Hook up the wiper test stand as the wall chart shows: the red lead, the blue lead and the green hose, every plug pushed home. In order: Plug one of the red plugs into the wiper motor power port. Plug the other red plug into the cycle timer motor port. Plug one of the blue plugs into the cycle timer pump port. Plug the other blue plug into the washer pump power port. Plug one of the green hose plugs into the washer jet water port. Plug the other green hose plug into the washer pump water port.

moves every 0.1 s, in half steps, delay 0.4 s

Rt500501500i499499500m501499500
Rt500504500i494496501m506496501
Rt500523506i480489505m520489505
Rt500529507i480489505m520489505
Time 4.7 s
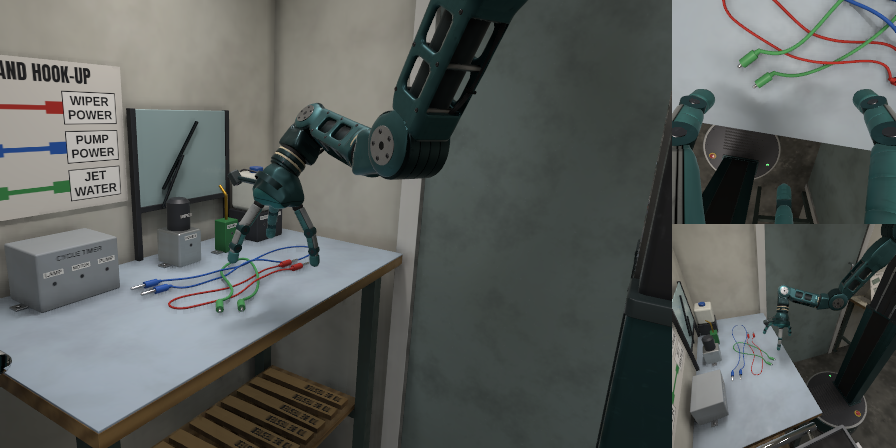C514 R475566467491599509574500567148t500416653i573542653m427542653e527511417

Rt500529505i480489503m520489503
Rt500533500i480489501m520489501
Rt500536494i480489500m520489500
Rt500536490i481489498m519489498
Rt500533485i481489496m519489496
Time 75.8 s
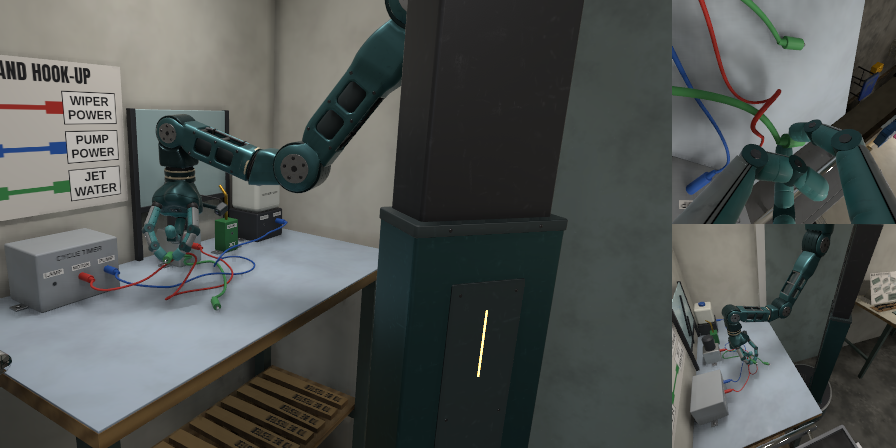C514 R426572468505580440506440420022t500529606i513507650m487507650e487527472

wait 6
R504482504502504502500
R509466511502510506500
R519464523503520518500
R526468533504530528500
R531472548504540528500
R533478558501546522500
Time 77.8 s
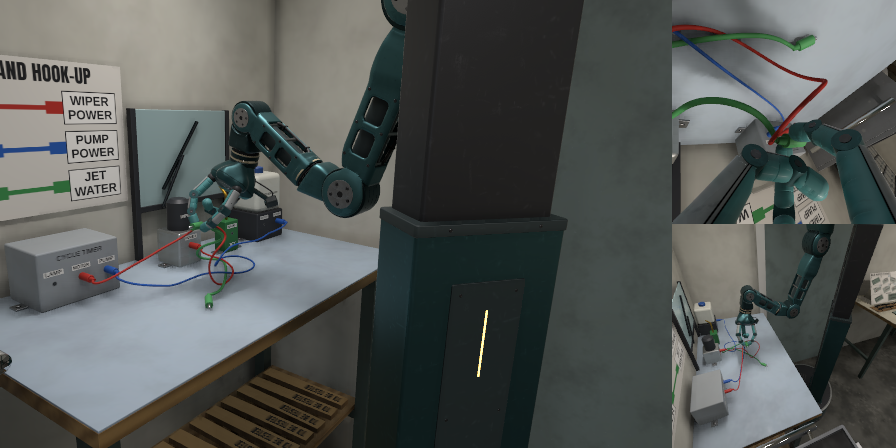C514 R436561489451575457474440425023t500529606i513507650m487507650e511538473

R522510565490554501500
R523512563488554501500
R523514563488554501500
R520516565488554501500
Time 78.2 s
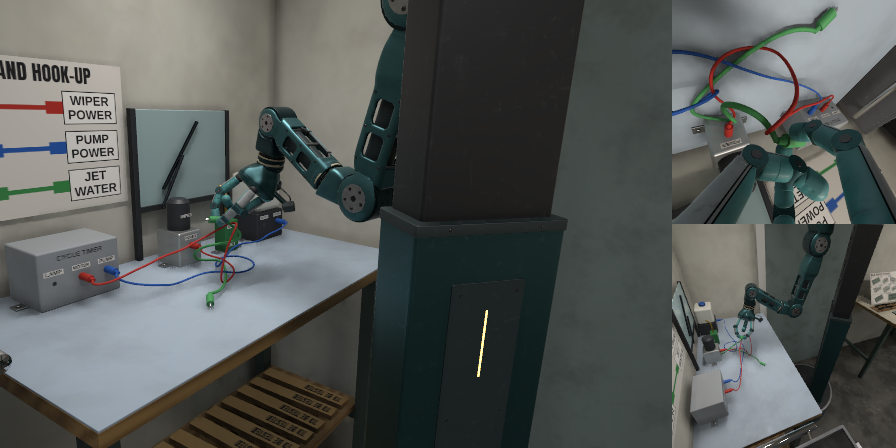C514 R442562504434570475450433445023t500530606i513507650m487507650e518539473

R516516565490554499500
R514518567488554499500
R510520567488554497500
R508522567486552497500
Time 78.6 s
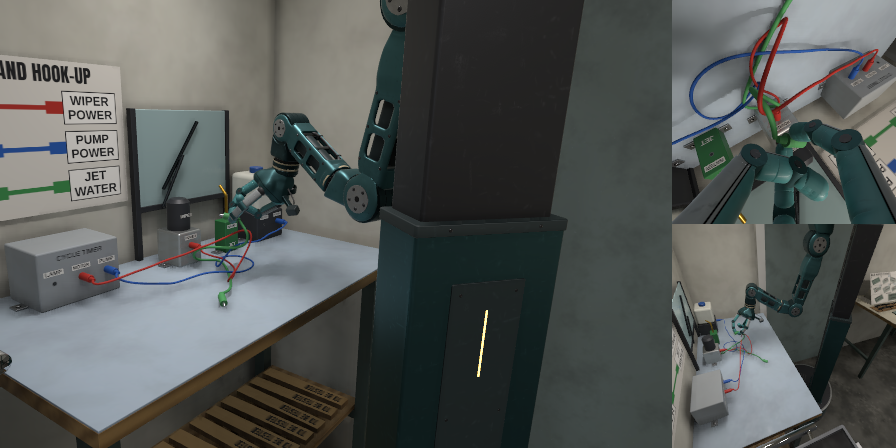C514 R447564518427568497435428475023t500530606i513508651m488507650e521540473

R503524564486548495500
R497528560488542493500
R489526547492530496500
R486524531496518498500
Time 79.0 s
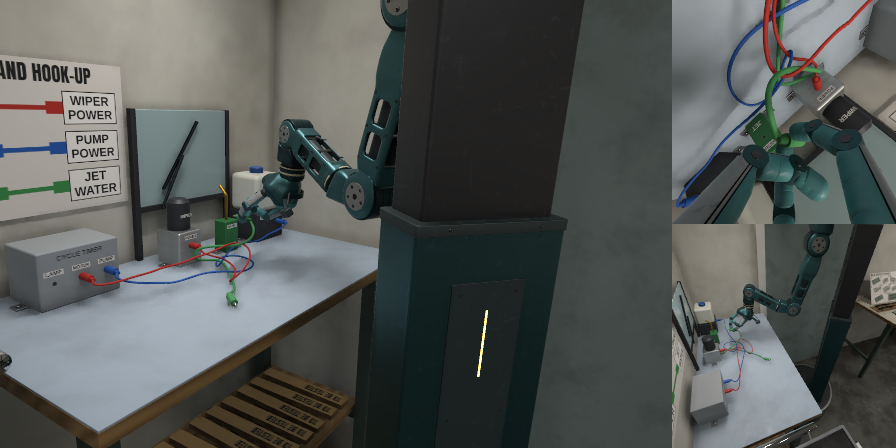C514 R451568533430569520431428509023t500529606i513508651m488507650e520539477

R491514514500508500500
hold
hold
hold
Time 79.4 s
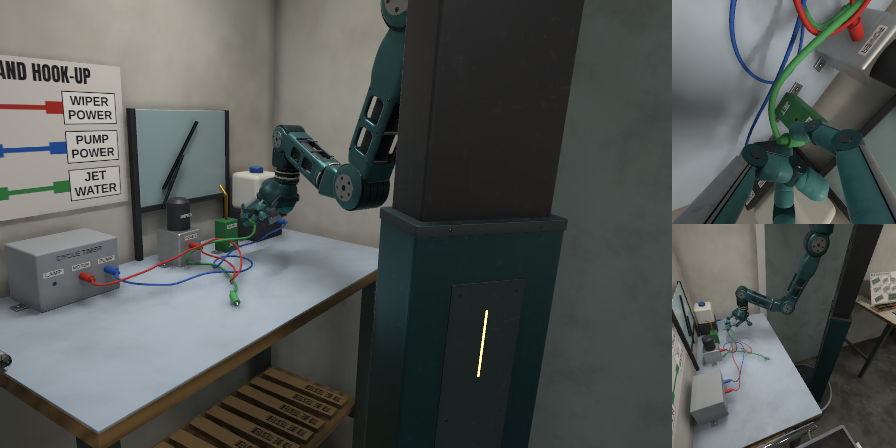C514 R451574546440573533436432535023t500530606i513508651m488507650e515536484

R500500500
hold
hold
hold
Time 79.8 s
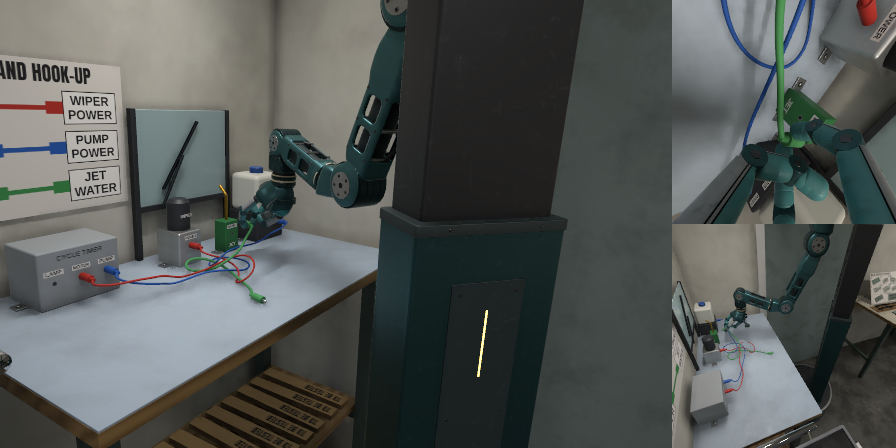C514 R450576547442573535437432538022t500529606i514508651m489507650e514536484

hold
hold
hold
hold
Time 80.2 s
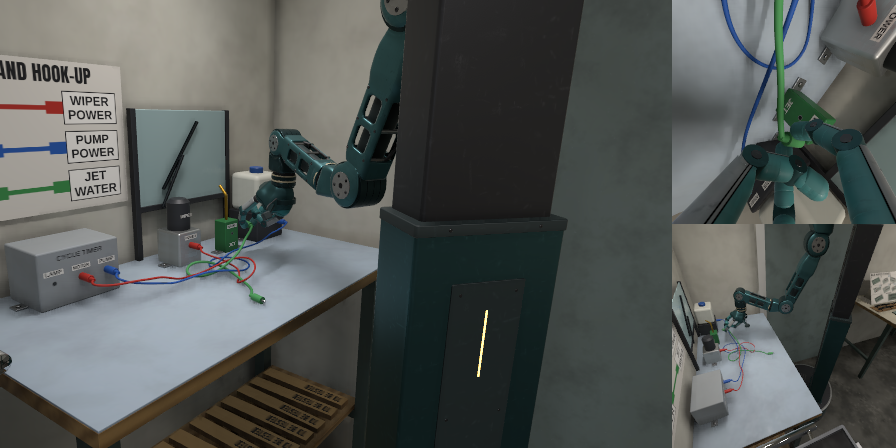C514 R450576547442573535437432538023t500530606i514508651m489506649e514536484

hold
hold
hold
hold
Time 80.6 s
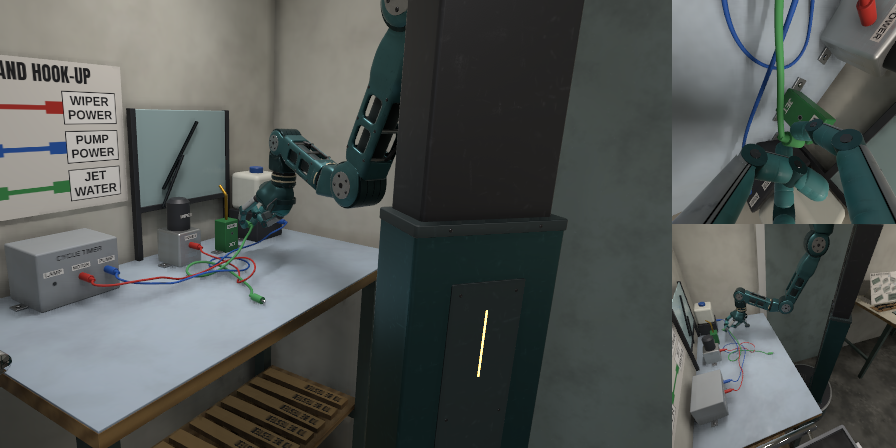C514 R450576547442573535437432538023t500530606i514508651m489506649e514536484

hold
hold
hold
hold
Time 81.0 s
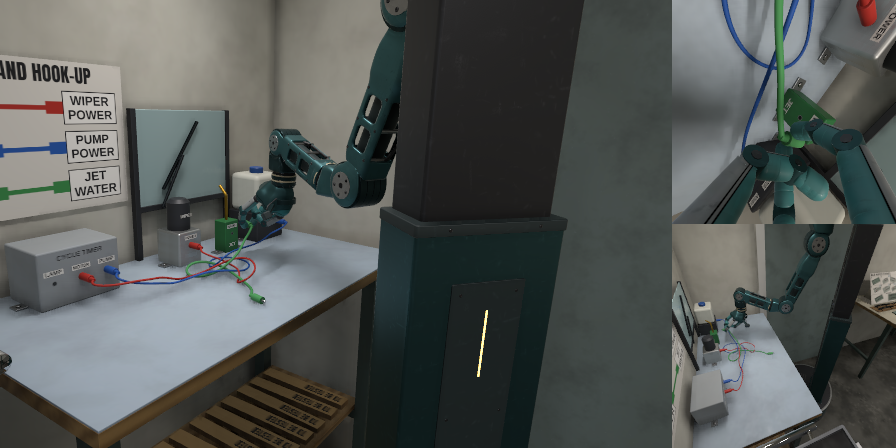C514 R450576547442573535437432538022t500529606i514508651m489506649e514536484

hold
hold
hold
hold
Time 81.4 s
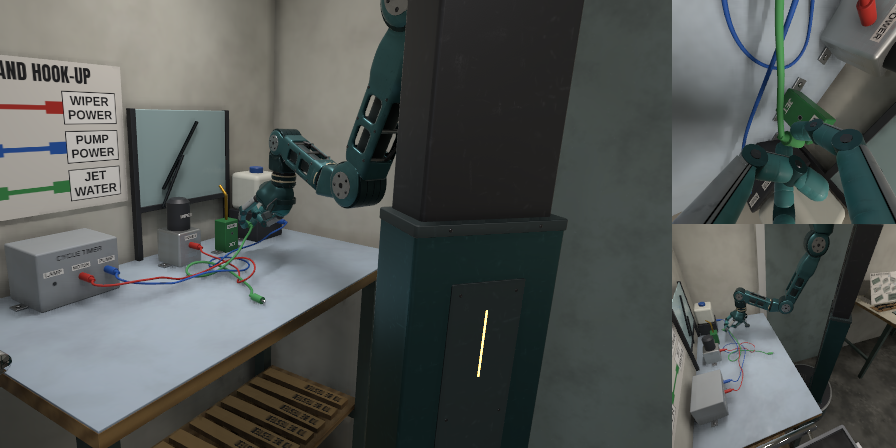C514 R450576547442573535437432538022t500530606i514508651m489506649e514536484

hold
hold
hold
hold
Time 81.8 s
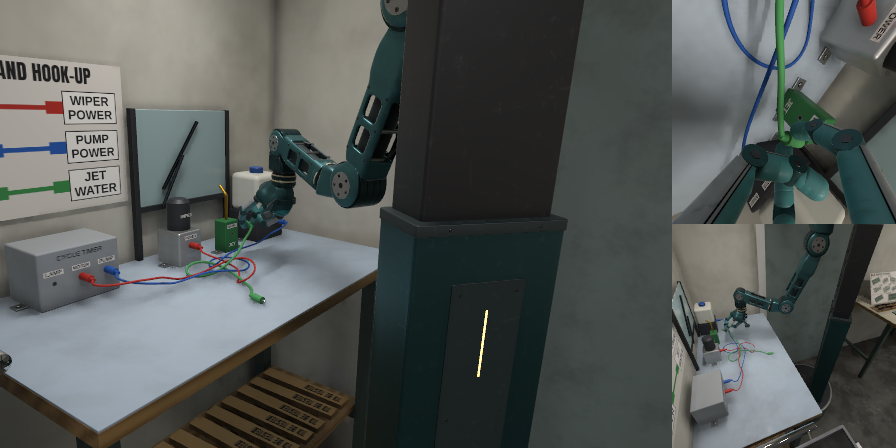C514 R450576547442573535437432538022t500529606i514508651m489506649e514536484

hold
hold
hold
hold
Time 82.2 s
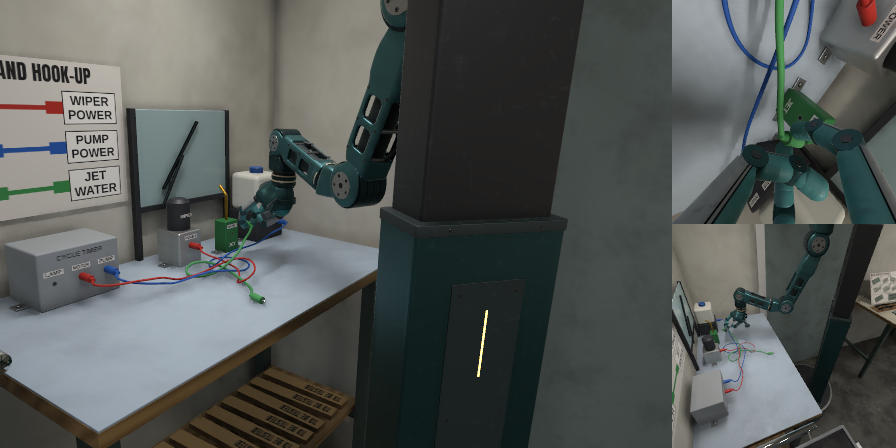C514 R450576547442573535437432538022t500530606i514508651m489506649e514536484

hold
hold
hold
hold
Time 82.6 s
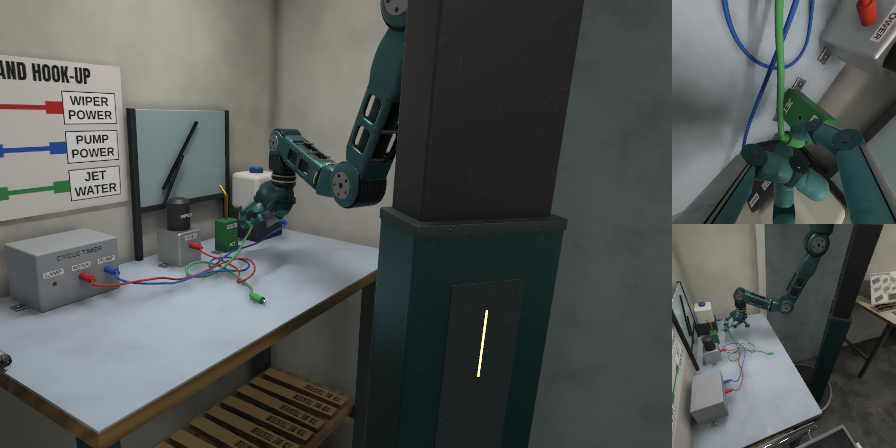C514 R450576547442573535437432538022t500530606i514508651m489506649e514536484

hold
hold
hold
hold
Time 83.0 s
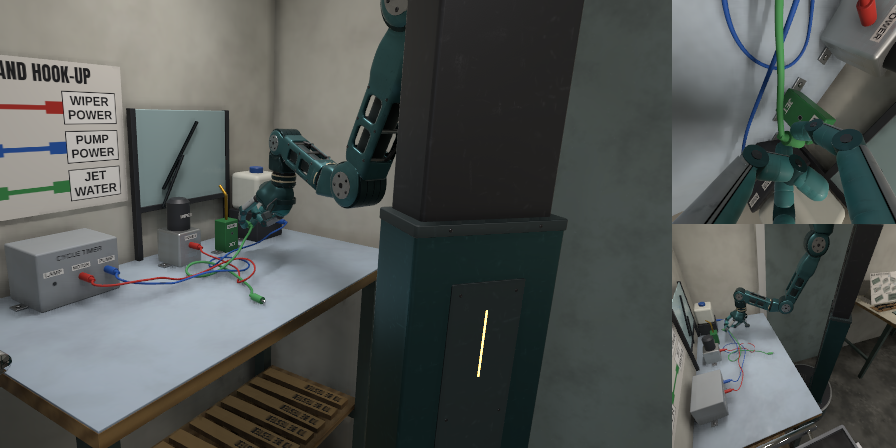C514 R450576547442573535437432538022t500529606i514508651m489506649e514536484

hold
hold
hold
hold
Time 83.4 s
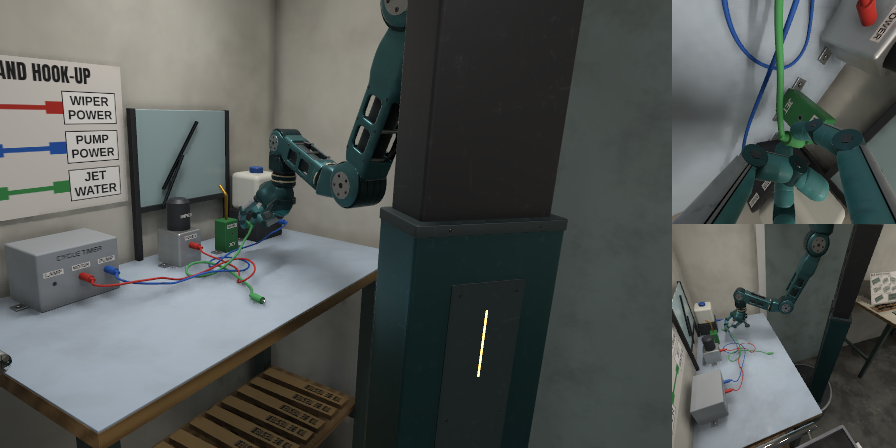C514 R450576547442573535437432538022t500530606i514508651m489506649e514536484

hold
hold
hold
hold
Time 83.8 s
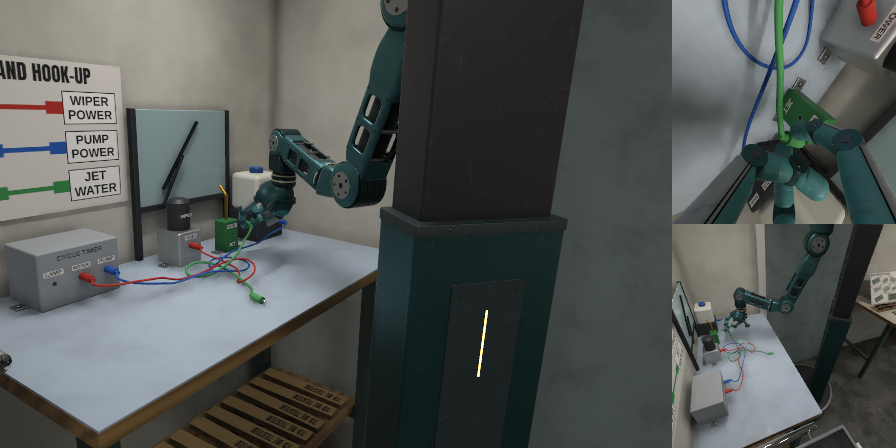C514 R450576547442573535437432538022t500529606i514508651m489506649e514536484

hold
hold
hold
hold
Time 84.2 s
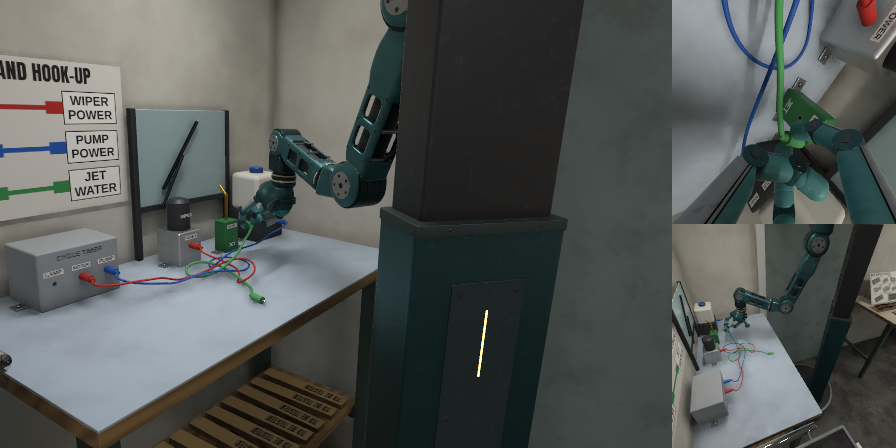C514 R450576547442573535437432538022t500530606i514508651m489506649e514536484

hold
hold
hold
hold
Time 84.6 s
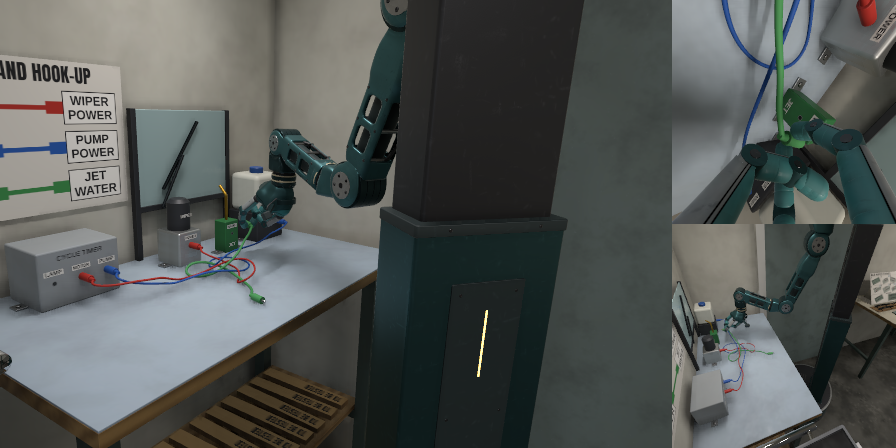C514 R450576547442573535437432538022t500530606i514508651m489506649e514536484

hold
hold
hold
hold
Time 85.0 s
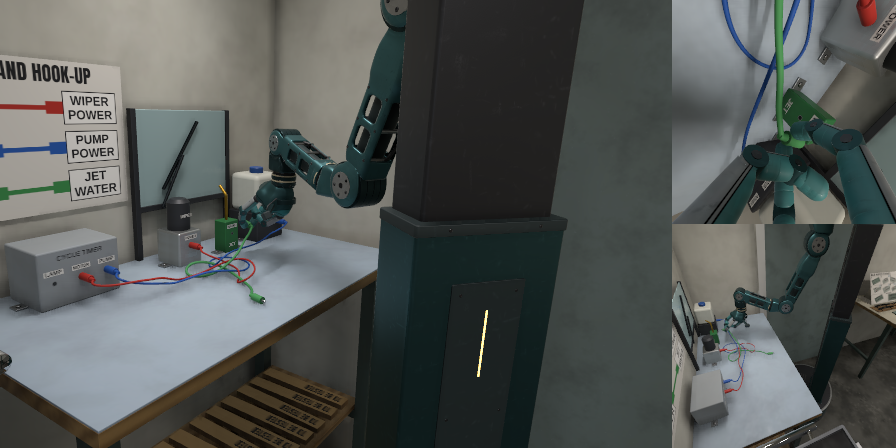C514 R450576547442573535437432538022t500529606i514508651m489506649e514536484

hold
hold
hold
hold
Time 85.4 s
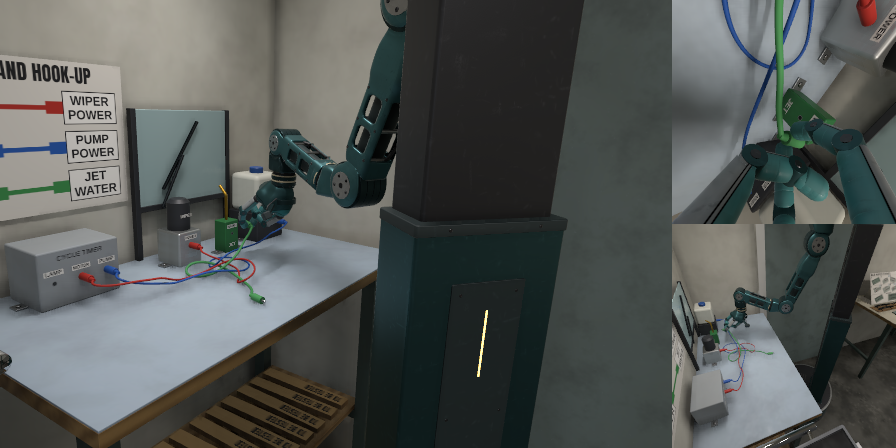C514 R450576547442573535437432538022t500530606i514508651m489506649e514536484

hold
hold
hold
hold
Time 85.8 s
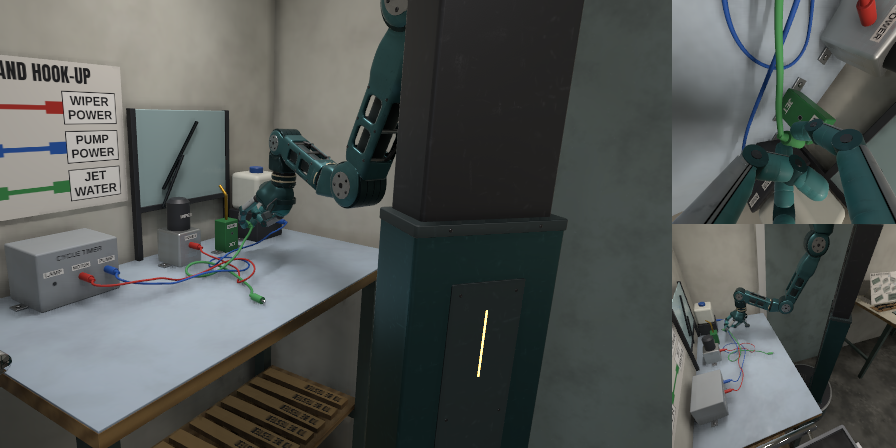C514 R450576547442573535437432538022t500529606i514508651m489506649e514536484

hold
hold
hold
hold
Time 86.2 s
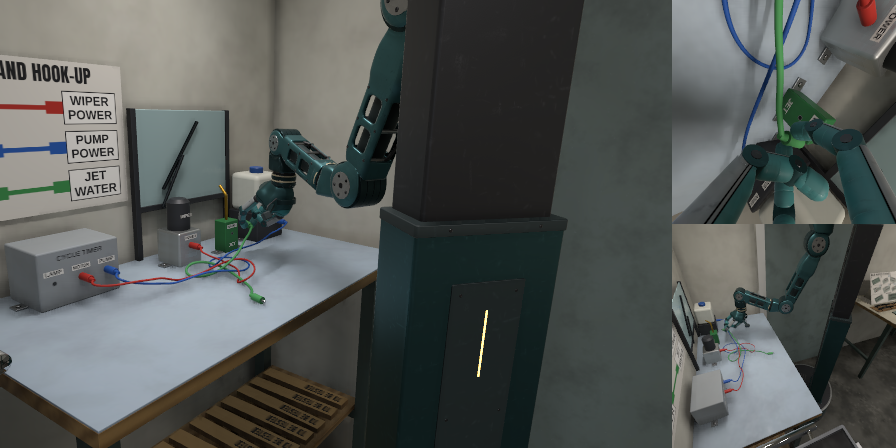C514 R450576547442573535437432538022t500530606i514508651m489506649e514536484

hold
hold
hold
hold
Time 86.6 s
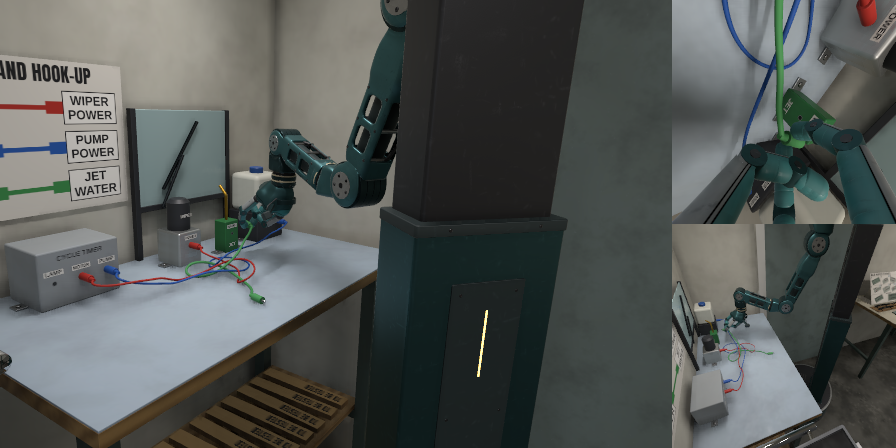C514 R450576547442573535437432538022t500530606i514508651m489506649e514536484

hold
hold
hold
hold
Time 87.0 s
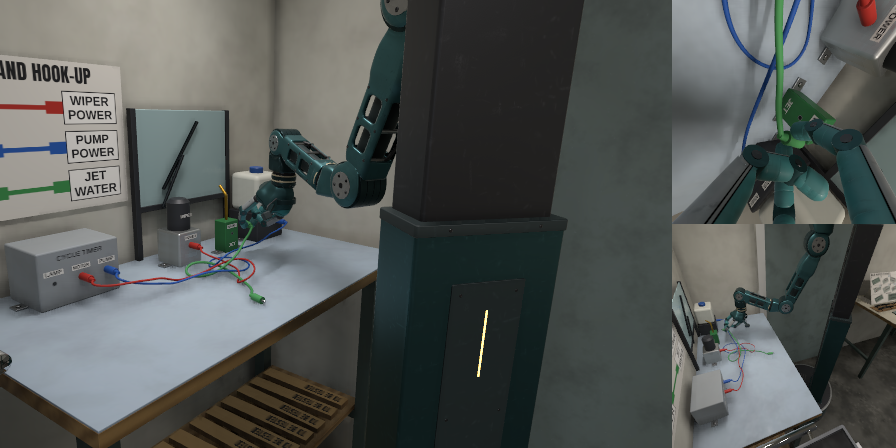C514 R450576547442573535437432538022t500530606i514508651m489506649e514536484

hold
hold
hold
hold
hold
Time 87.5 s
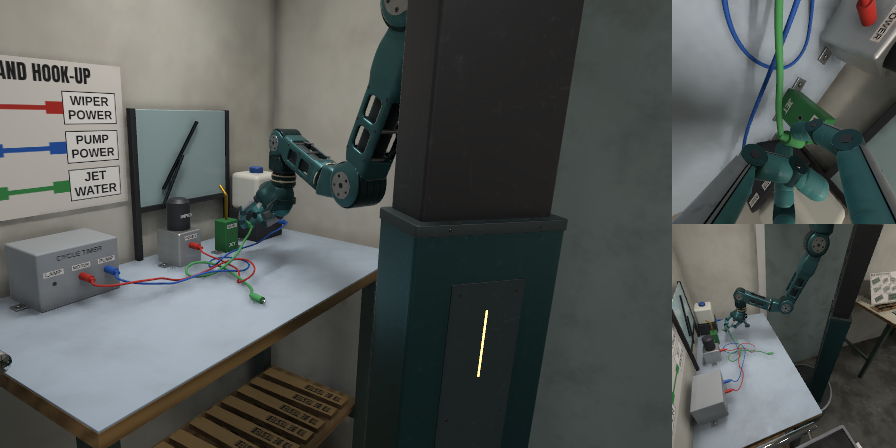C514 R450576547442573535437432538022t500530606i514508651m489506649e514536484

hold
hold
hold
hold
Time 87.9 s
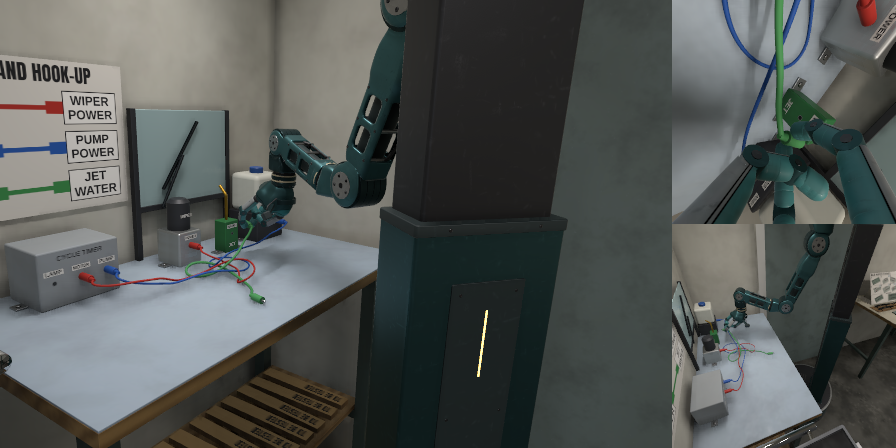C514 R450576547442573535437432538022t500529606i514508651m489506649e514536484

hold
hold
hold
hold
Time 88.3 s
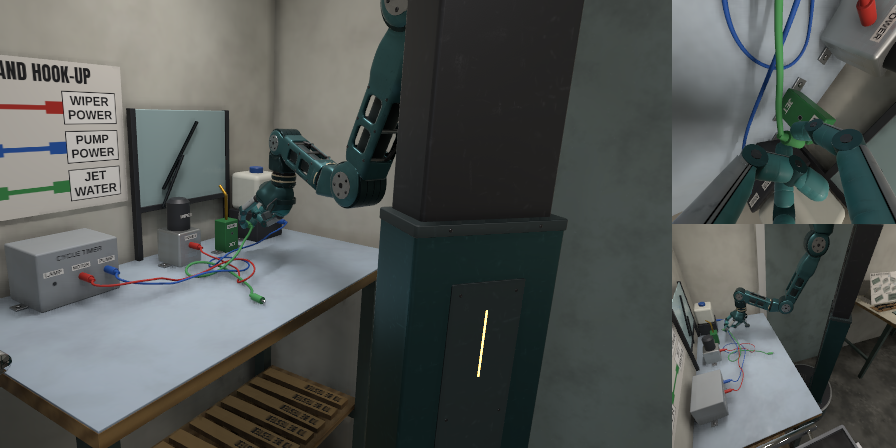C514 R450576547442573535437432538022t500530606i514508651m489506649e514536484

hold
hold
hold
hold
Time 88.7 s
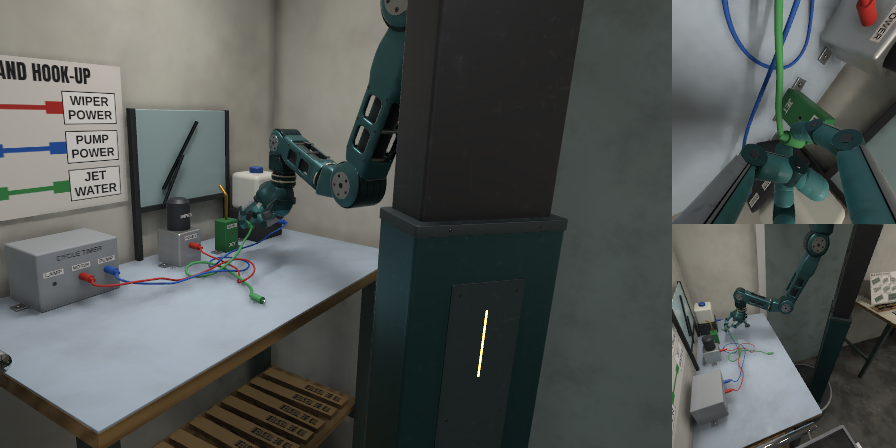C514 R450576547442573535437432538022t500529606i514508651m489506649e514536484

hold
hold
hold
hold
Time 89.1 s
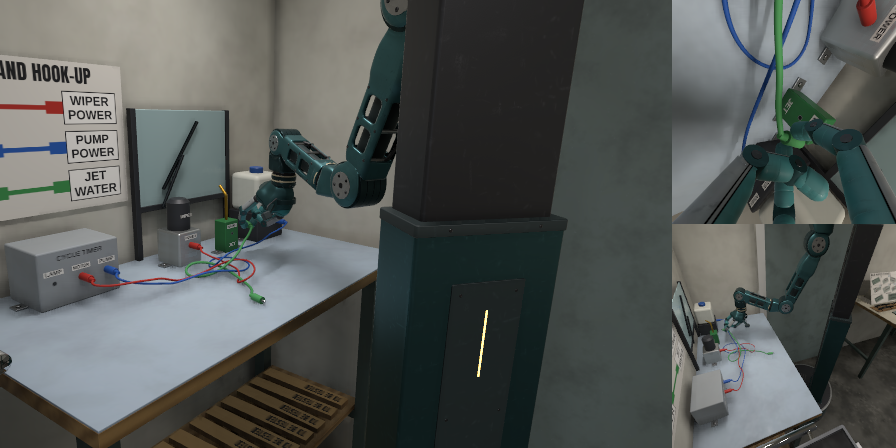C514 R450576547442573535437432538022t500530606i514508651m489506649e514536484

hold
hold
hold
hold
hold
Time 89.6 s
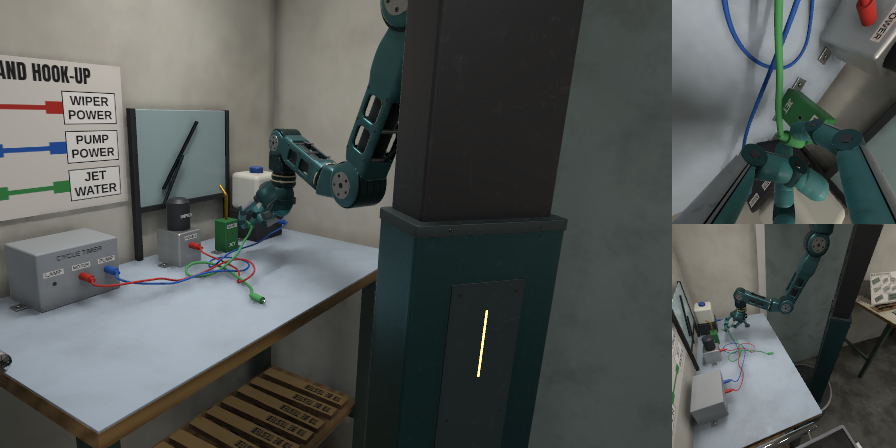C514 R450576547442573535437432538022t500530606i514508651m489506649e514536484

R496512498494496494500
R490524497491492487500
R484532499489490483500
R480530501489490483500
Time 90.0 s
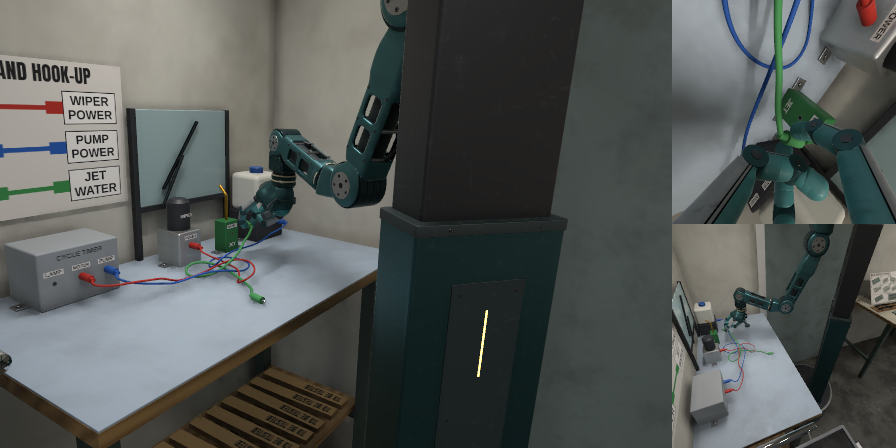C514 R450576547442573535437432538022t500529606i514508651m489506649e514536484

R480520503493494490500
R484508505496498496500
R486500507
R488498507
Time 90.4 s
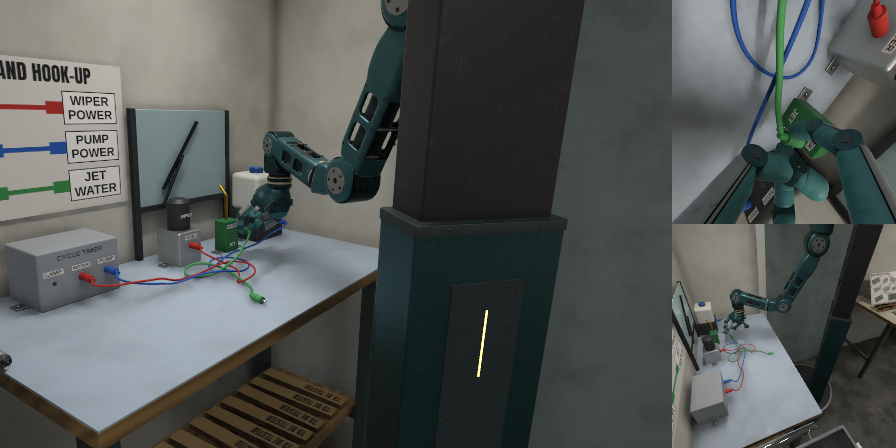C514 R448581547446579528431439538022t500530606i514508651m489506649e510534488

R488500507
R490500507
hold
hold
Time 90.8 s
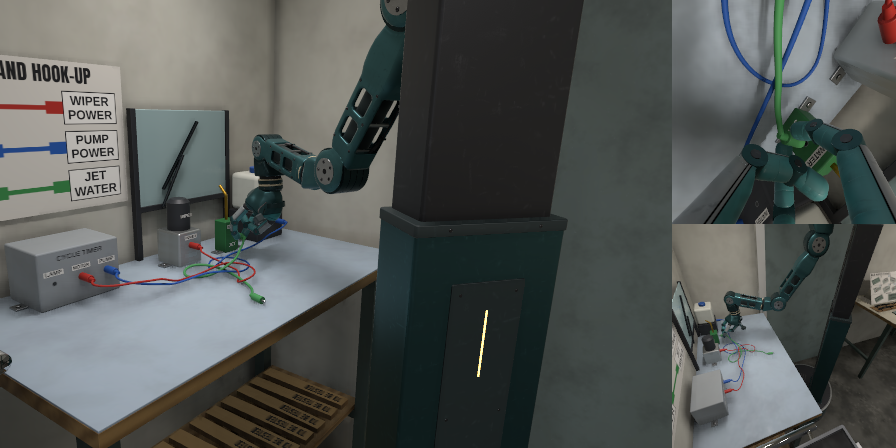C514 R444583548449583524427444539022t500529606i514508651m489506649e505530492

hold
hold
hold
R496498504500504500500
